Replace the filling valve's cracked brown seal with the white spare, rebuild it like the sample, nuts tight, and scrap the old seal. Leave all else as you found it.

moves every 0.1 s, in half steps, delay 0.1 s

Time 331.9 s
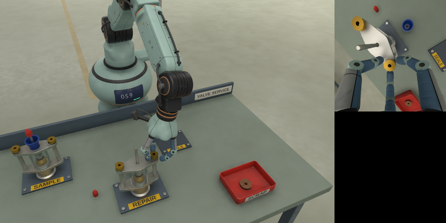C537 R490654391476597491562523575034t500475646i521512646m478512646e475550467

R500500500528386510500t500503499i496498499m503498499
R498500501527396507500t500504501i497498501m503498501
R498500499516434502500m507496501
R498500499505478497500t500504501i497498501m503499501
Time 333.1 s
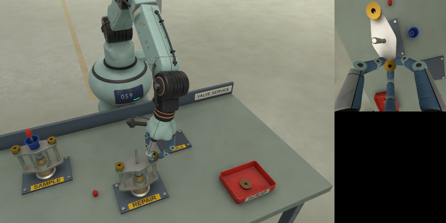C537 R490654391480598492549517585024t500479647i517509646m484510646e474550466

R501498498476614489500
R501498498476614489500t500511495
R501498498476612489500i489496496
R501500498476614489500
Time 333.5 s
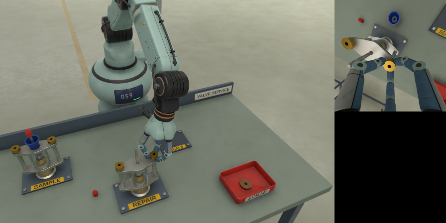C537 R490654391480598493596521516023t500479647i517509645m484510646e474550466

R501500498476614489500
R499500498476614489500
R499500498476616489500i490497497m510492494
R499500498475616491500
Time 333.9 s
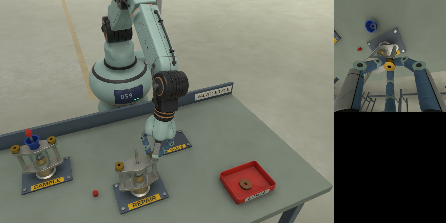C537 R490654391480598492576510435023t500479647i516508645m484509646e473550466

R498500499475614491500
R500502500476612489500
R500502500476616489500
R499502498476616489500
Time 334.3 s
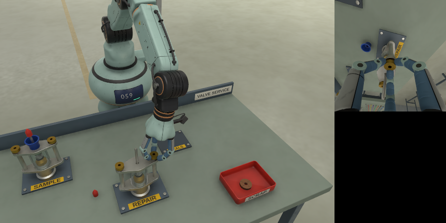C537 R490654391480598492500492400023t500480646i516510646m483510646e473550466

R499502498475612491500
R498500499475614491500
R498502499475614491500t500508497i490493495m512491493
R498502499476614489500
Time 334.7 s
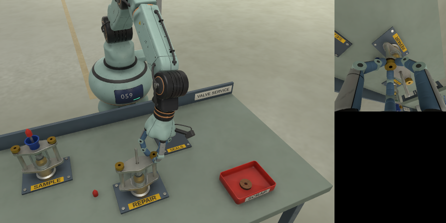C537 R490654391480598492425479438023t500481645i516511647m483510646e473550466

R498502499476612489500
R498502499475612491500
R500502500477612492500
R500502500477606492500i488493494m510491495
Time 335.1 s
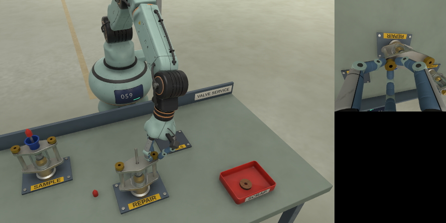C537 R490654391480598492404482519023t500481645i517511647m484510646e473549466

R500502500485568494500
R500502500494526498500
Ri487494493m508492495
hold
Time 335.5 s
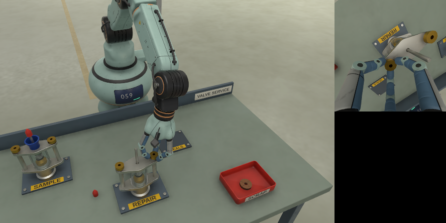C537 R490654392480598492425490566023t500480646i518510647m485509645e473550466

Rt500507497i490495495m506494497
R500502500498498506500t500502499i497498498m502498499
R500502500499490510500t500499500i501500500m499500500
R500502500509452513500t500497500i503502500m498502500
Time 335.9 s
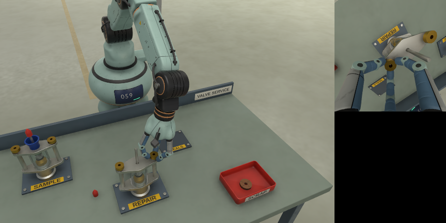C537 R490654392478597491425489566024t500480646i518510647m484510645e474550466

R501502498520410512500t500495500i504502500m496503501
R499500498525392513500t500493500i506503499m494504501
R498498499527388514500t500496500i504502499
R500500500528388512500i502501500
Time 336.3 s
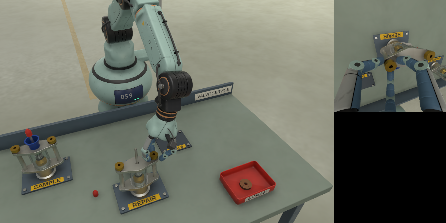C537 R490654391475596490404477514034t500475646i522513647m480512646e475550467

R501500498528390512500
R501500498527388514500
R500500500527386514500m499500501
R500500500528390512500t500500501
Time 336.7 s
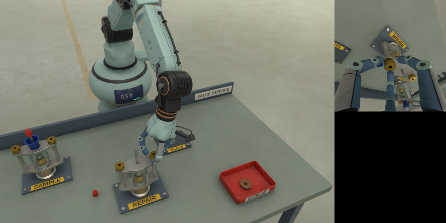C537 R490654391475596490430475433039t500473646i524514647m477514646e475550467

R501500498530388512500
R501500498527388514500
R500500500527388514500
R502500501528388512500
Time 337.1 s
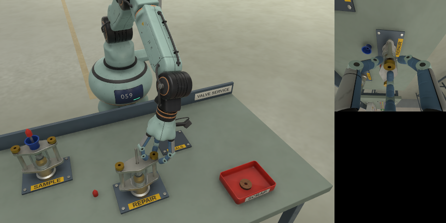C537 R490654391476596490506491401039t500473647i524514647m476514647e475550467

R502500501530388512500
R500500500527388514500
R500500500527386514500
R502500501527386514500
